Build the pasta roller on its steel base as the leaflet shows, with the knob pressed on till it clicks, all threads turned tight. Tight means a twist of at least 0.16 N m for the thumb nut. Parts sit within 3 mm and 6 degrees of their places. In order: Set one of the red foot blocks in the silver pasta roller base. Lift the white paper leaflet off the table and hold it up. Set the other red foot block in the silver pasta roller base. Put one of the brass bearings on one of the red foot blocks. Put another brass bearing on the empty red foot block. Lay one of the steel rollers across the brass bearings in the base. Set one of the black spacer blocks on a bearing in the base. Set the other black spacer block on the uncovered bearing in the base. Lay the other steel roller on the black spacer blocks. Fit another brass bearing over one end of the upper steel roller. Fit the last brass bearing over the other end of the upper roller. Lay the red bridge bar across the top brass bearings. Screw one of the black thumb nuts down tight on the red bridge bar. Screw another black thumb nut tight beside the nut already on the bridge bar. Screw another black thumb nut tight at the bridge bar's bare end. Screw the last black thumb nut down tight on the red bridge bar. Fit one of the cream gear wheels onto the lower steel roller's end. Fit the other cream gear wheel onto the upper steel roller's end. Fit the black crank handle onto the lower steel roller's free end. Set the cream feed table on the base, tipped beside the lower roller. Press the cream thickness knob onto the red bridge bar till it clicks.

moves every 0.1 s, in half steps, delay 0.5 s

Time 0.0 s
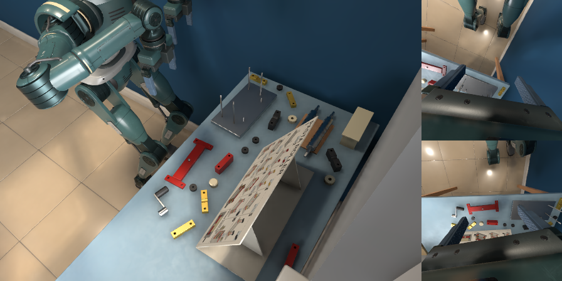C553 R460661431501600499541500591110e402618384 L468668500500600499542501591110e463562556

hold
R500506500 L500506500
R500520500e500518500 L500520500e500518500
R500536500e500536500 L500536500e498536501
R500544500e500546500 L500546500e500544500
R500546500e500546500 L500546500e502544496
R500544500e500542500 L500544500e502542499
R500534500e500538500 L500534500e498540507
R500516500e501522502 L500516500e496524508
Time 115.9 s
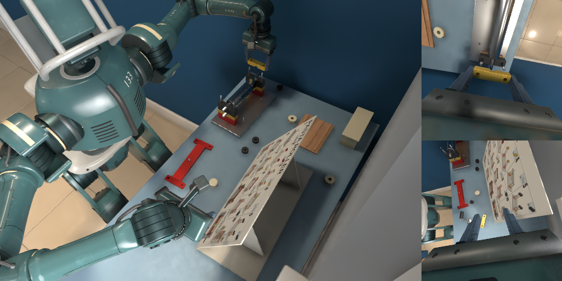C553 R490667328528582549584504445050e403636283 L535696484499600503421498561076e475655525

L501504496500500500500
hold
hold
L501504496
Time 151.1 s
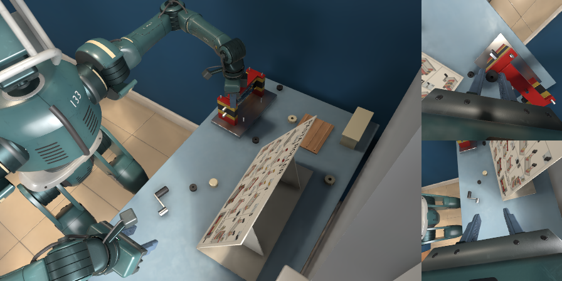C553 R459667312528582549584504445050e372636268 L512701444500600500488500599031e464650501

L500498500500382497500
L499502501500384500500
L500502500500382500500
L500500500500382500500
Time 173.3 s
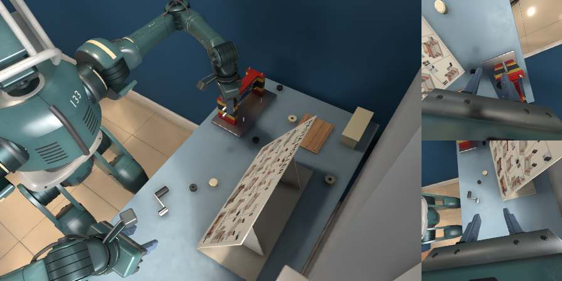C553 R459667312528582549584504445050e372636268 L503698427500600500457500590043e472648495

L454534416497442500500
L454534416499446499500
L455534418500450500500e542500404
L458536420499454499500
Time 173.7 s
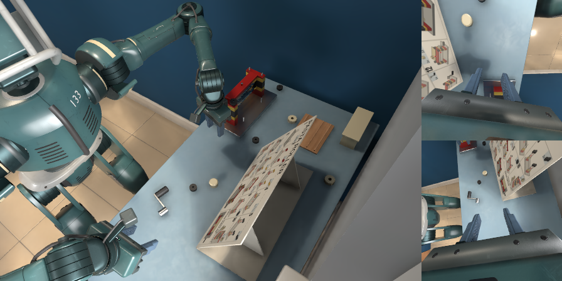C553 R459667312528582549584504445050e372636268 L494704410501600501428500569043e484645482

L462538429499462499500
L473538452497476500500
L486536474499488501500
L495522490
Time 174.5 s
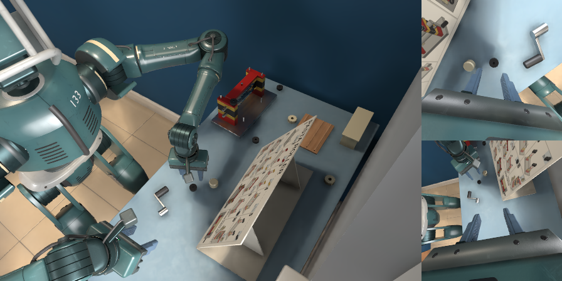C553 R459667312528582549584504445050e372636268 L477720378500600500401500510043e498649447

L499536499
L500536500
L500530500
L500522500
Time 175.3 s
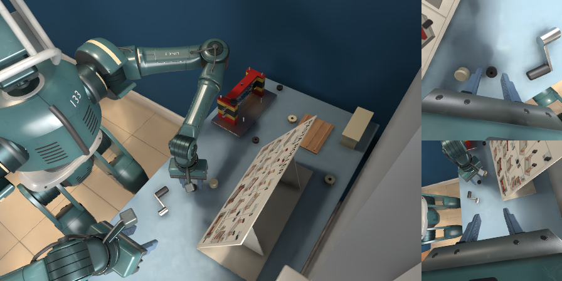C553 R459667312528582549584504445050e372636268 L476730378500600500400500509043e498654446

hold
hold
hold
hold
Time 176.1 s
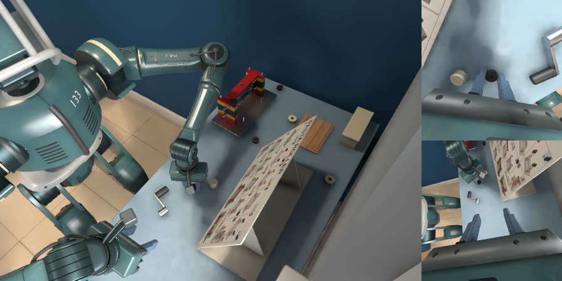C553 R459667312528582549584504445050e372636268 L476733378500600500400500509025e498655446

L508458524500486500500
L514450550500468500500
L523452574500448500500
L525454581500438500500
L523460577500436500500
L523464571500436500500
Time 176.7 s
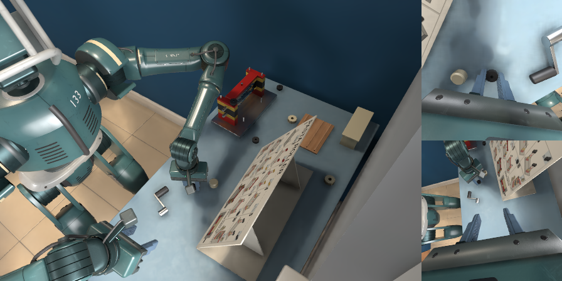C553 R459667312528582549584504445050e372636268 L477728380500600500400500504025e498651449

L522466568501436501500
L521468567503436500500
L519468565501436499500
L521468564500436500500
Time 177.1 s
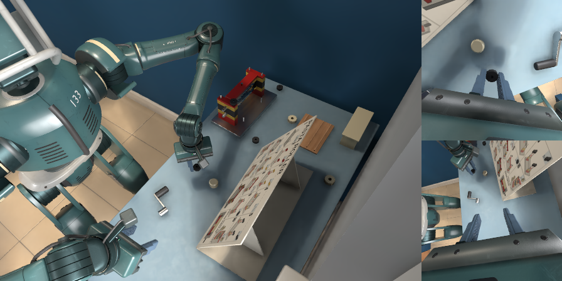C553 R459667312528582549584504445050e372636268 L481719395500600499406500467025e491648470

L521468564500436500500
L522468565500434500500
L520468568500434500500
L523466571500436500500
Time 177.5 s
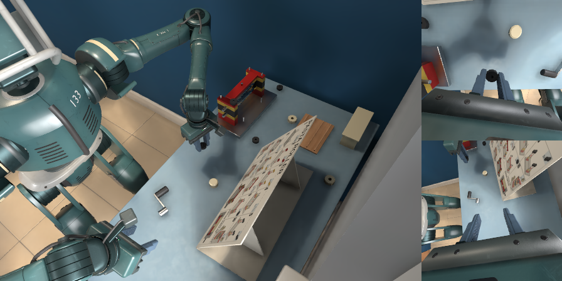C553 R459667312528582549584504445050e372636268 L486712410501600500433500426025e480648486

L524464575500438500500e441516536
L526464579500440500500e444522530
L526466579500444500500e448522526
L519484563503462500500
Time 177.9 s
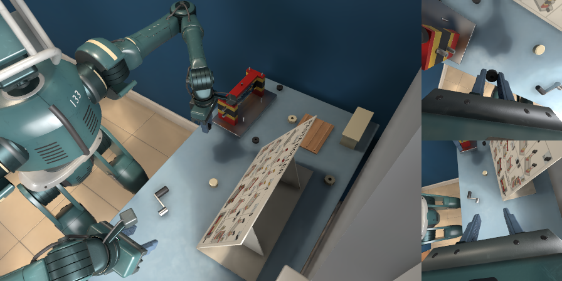C553 R459667312528582549584504445050e372636268 L491704424501600499477499403025e468649498

L512504540503480500500
L508508518
L503502503500498500500
L500500500
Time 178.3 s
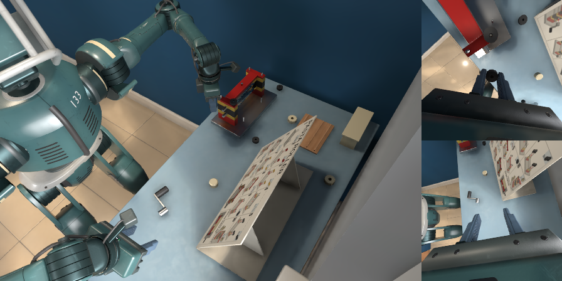C553 R459667312528582549584504445050e372636268 L496696441501600499524498403025e455653506

hold
hold
L508504509
L515506519499502501500
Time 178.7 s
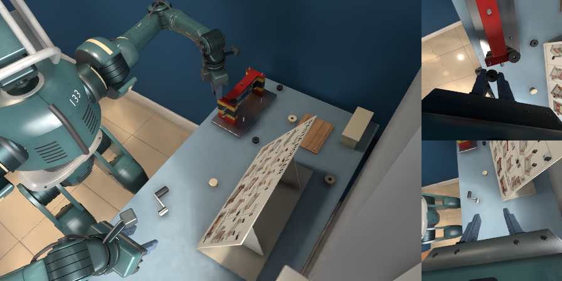C553 R459667312528582549584504445050e372636268 L499696449501600500538499407025e452653507

L512512519
L506516511
L503516503
L501514501
L500512500
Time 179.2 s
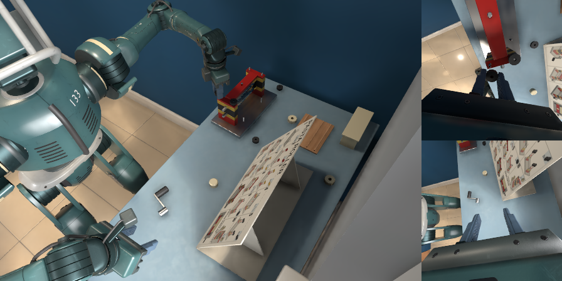C553 R459667312528582549584504445050e372636268 L500697451500600499537499407025e451653507

L500512500
hold
L500506500
hold
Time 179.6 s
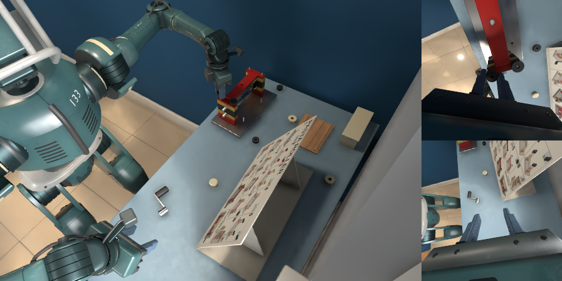C553 R459667312528582549584504445050e372635268 L501700453500600499537499407025e450653508

hold
L500504500499546499500
L500504500499592499500e496502502
L501504499500608500500
L501504499500610500500
L501504499499612499500e496504502
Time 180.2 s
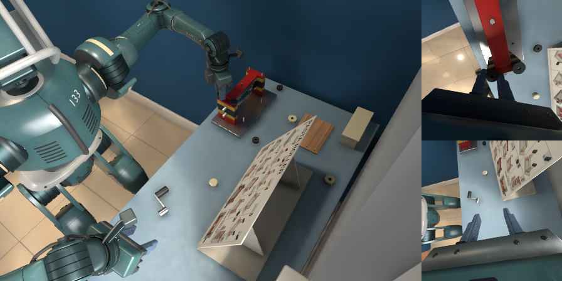C553 R459667312528582549584504445050e372635268 L501701453500600499537499407025e450653508

L501504499499612499500
L500504497499612499500
L500502497500612500500e499504501
L500502497500610500500
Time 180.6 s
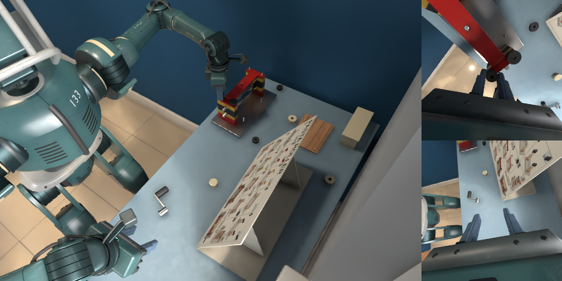C553 R459667312528582549584504445050e372636268 L501701453500600499474499403025e450653508

L500502497499610499500
L500502497499612499500e500500500
L498502496499612499500
L498502496500612497500
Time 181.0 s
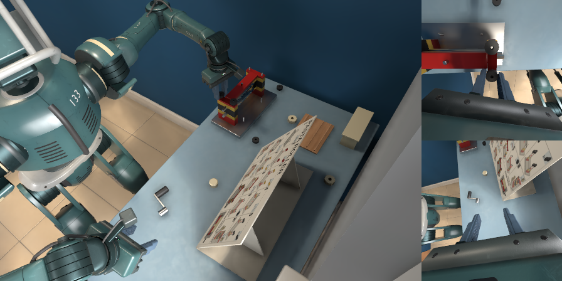C553 R459667312528582549584504445050e372636268 L501701453500600499411500455025e450653508

L498502496500612497500e501500499
L497502497499612499500
L497502497500612500500
L497502497500612500500e501500499
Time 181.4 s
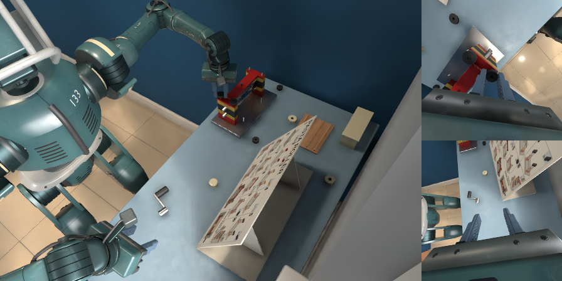C553 R459667312528582549584504445050e372636268 L501701453500600499406500535025e450653508

L497502497500612500500
L497502497500610500500
L496502499500596500510e497504500
L497500500500516500507
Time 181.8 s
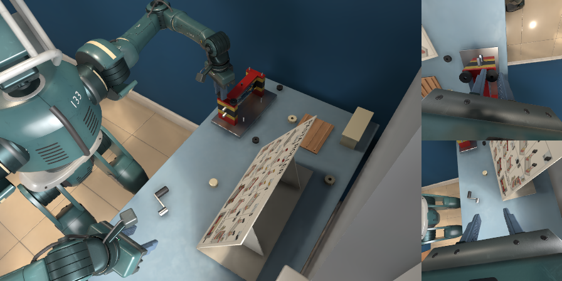C553 R459667312528582549584504445050e372636268 L502701453501600499463501593025e450653508

L500498500501430501500
L501498499501390501500e503502500
L501500499501384499500
L500500500501382499500
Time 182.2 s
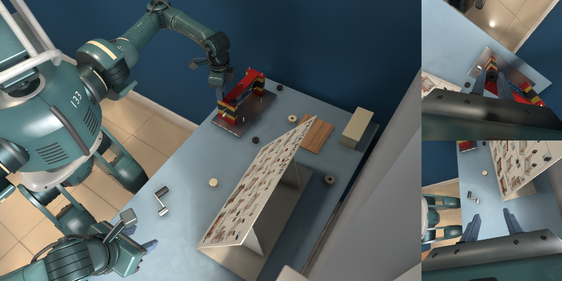C553 R459667312528582549584504445050e372636268 L502701452501600499542501591025e450653508

L499500501500382500500e500502500
L500500500499382499500
L500500500499382499500
L500500500500382500500e500502500
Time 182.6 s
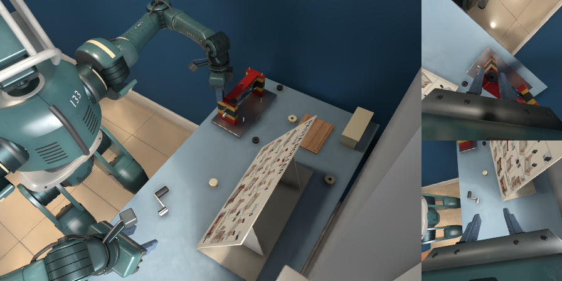C553 R459667312528582549584504445050e372636268 L501701452501600500483500599032e451653507

L500500500500382500500
L500500500500384500500
L500500500500384500500e500502500
L500500500500382497500
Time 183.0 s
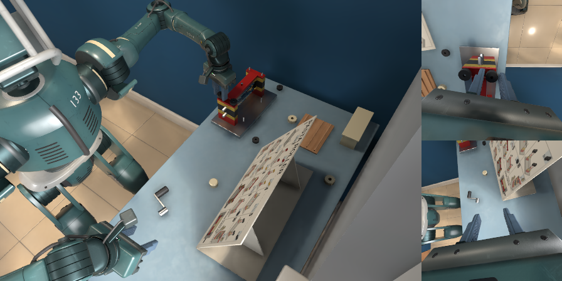C553 R459667312528582549584504445050e372636268 L501701452501600500419500558032e451653508

L500500500500382497500
L500500500500382500500e499504501
L501500499500382500500
L500500500500382500500
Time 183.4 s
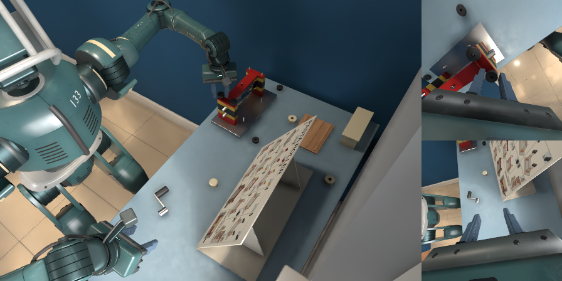C553 R459667312528582549584504445050e372636268 L501701452500600500407500463032e451653507

L500500500500384500500e500502500
L500500500500384500500
L500500500500382500500
L500500500500382500500e499502501
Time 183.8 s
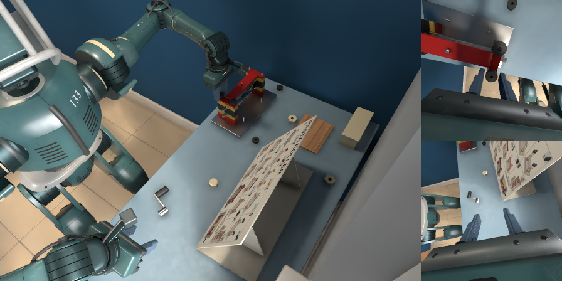C553 R459667312528582549584504445050e372636268 L501701452501600500461500408032e451653507

L500500500500382500500
L500500500501382499500
L500500500501382499500e501502499
L500500500500382500500
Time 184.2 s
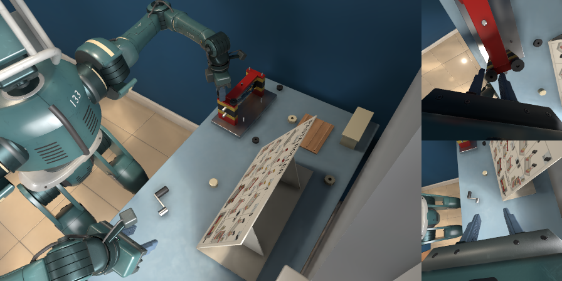C553 R459667312528582549584504445050e372636268 L501701452500600500546500411032e451653507

L500500500499398499482
L500500500500482500500
L500500500500570500500e501502499
L500500500500610500500
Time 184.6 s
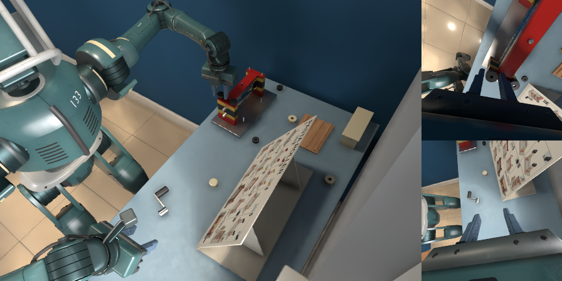C553 R459667312528582549584504445050e372636268 L501701452500600500600500492032e451653507

L500500500500618500500e501502499
L500500500500618500500
L500500500500618500500
L500500500501618501500e501502499
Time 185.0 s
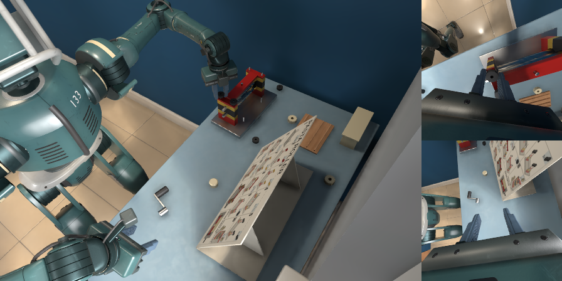C553 R459667312528582549584504445050e372636268 L501701452500600500598500518025e451653508

L501500501501618501500
L503500500501618501500
L501500499501618501500e504500498
L501500499500618500500
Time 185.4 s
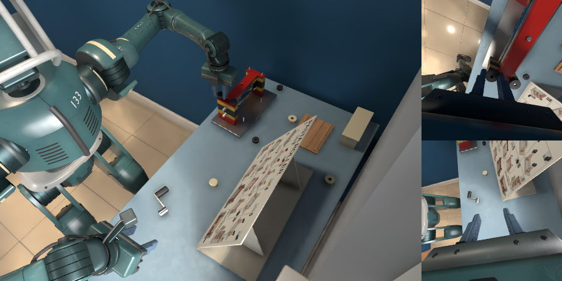C553 R459667312528582549584504445050e372636268 L501701452501600500569499428025e450653508

L501500499500618500500
L501500499500618500500e501502499
L501500499500618500500
L501500499500618500500
